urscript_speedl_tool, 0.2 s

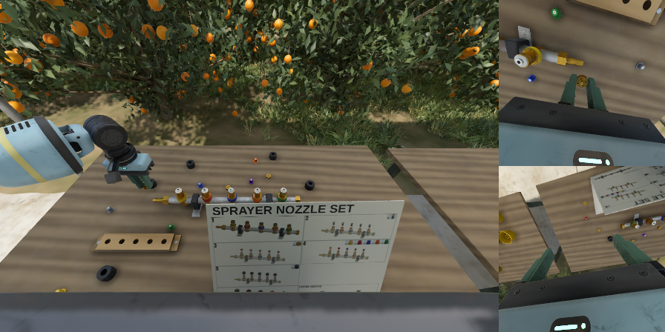R 414 102 196, 0 100 0, -100 0 0, 110. L -351 445 342, 0 100 0, -100 0 1, 20. Base. Camera 570, 0 72 69, 100 0 0

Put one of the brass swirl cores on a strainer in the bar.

speedl(in_tool([0.000, 0.000, 0.000, 0.00, 0.00, 0.00]), a=5) # right
rq_move(0) # right
speedl(in_tool([0.016, -0.206, -0.078, 0.00, 0.00, 0.00]), a=5) # left
rq_move(255) # left
set_base([0.000, 0.000, 0.00])
